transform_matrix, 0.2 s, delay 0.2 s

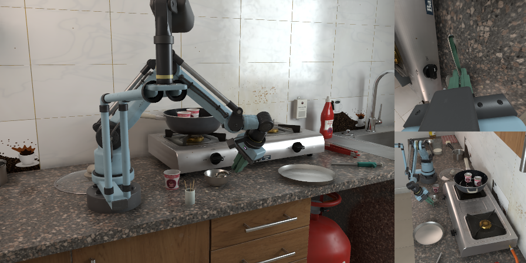R 420 -20 872, -7 57 -82, 25 -79 -56, 7. Camera -222 -1024 1245, 43 88 -21, 90 -44 0
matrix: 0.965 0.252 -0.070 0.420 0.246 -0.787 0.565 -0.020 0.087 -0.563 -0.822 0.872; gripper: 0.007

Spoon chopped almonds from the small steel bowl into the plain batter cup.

matrix: 0.980 0.190 -0.055 0.419 0.194 -0.877 0.440 -0.021 0.035 -0.442 -0.896 0.872; gripper: 0.006
